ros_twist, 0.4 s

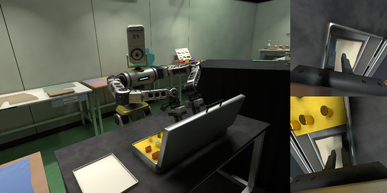R 515 -57 60, 32 -1 -95, -95 4 -32, 18. L 520 110 64, 32 -1 -95, 95 -3 32, 18. Base. Camera 1114 -765 557, -76 58 -31, 62 78 -6

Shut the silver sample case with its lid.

right_twist: {linear: {x: -0.022, y: 0.000, z: 0.066}, angular: {x: 0.01, y: 0.02, z: 0.00}}
right_gripper: {position: 0.018}
left_twist: {linear: {x: -0.027, y: 0.001, z: 0.084}, angular: {x: 0.00, y: -0.02, z: 0.01}}
left_gripper: {position: 0.021}
cmd_vel: {linear: {x: 0.000, y: 0.000}, angular: {z: 0.000}}
